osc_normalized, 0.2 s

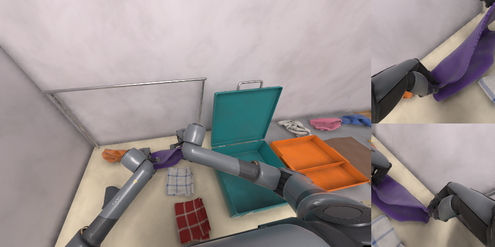R 514 -64 135, 0 0 -100, 98 18 0, 0, tips 15 40 124, 24 52 125, 6 52 126, -13 48 121. L 491 128 49, -7 0 -100, -100 -3 7, 0, tips 16 -39 125, 24 -52 125, 6 -51 125, -13 -48 121. Base. Head -10 45. Camera 131 -14 681, 70 -12 -71, -17 -98 0

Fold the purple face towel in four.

[0.000, 0.000, 0.000, 0.000, 0.000, 0.000, 1.00, 0.000, 0.000, 0.000, 0.000, 0.000, 0.000, 0.000, 0.000, 0.000, 0.000, 0.000, 0.000, 0.020, 0.010, 0.099, 0.001, -0.074, -0.015, 1.00, 0.000, 0.000, 0.000, 0.000, 0.000, 0.000, 0.000, 0.000, 0.000, 0.000, 0.000, 0.000, 0.000, 0.000, 0.000, 0.000, 0.000]
